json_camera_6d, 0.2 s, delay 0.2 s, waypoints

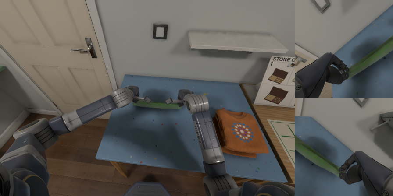R 183 28 719, 1 50 86, 6 -86 50, 0, tips 14 33 125, 22 46 124, 6 49 124, -10 43 56, -22 42 51. L -67 10 733, 2 51 86, -16 85 -50, 0, tips 16 -37 125, 25 -52 126, 6 -52 125, -10 -43 56, -22 -42 51. Base. Camera 1461, 0 -64 -77
{"right": {"position": [0.183, 0.028, 0.719], "rotation": [-0.998, -0.043, 0.040, 0.057, -0.863, 0.502], "gripper": 0.000, "thumb": [0.014, 0.033, 0.125], "index": [0.022, 0.046, 0.124], "middle": [0.006, 0.049, 0.124], "ring": [-0.010, 0.043, 0.056], "little": [-0.022, 0.042, 0.051]}, "left": {"position": [-0.067, 0.010, 0.733], "rotation": [0.987, 0.126, -0.098, -0.158, 0.851, -0.501], "gripper": 0.000, "thumb": [0.016, -0.037, 0.125], "index": [0.025, -0.052, 0.126], "middle": [0.006, -0.052, 0.125], "ring": [-0.010, -0.043, 0.056], "little": [-0.022, -0.042, 0.051]}, "base": [0.000, 0.000, 0.000]}

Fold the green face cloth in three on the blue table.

{"right": {"position": [0.180, 0.018, 0.661], "rotation": [-0.998, -0.039, 0.044, 0.055, -0.890, 0.452], "gripper": 0.001, "thumb": [0.017, 0.055, 0.116], "index": [0.020, 0.037, 0.120], "middle": [0.006, 0.042, 0.120], "ring": [-0.010, 0.043, 0.056], "little": [-0.021, 0.042, 0.051]}, "left": {"position": [-0.070, 0.001, 0.676], "rotation": [0.986, 0.129, -0.101, -0.161, 0.877, -0.453], "gripper": 0.000, "thumb": [0.017, -0.059, 0.116], "index": [0.021, -0.039, 0.121], "middle": [0.005, -0.045, 0.121], "ring": [-0.010, -0.043, 0.056], "little": [-0.021, -0.041, 0.051]}, "base": [0.000, 0.000, 0.000]}
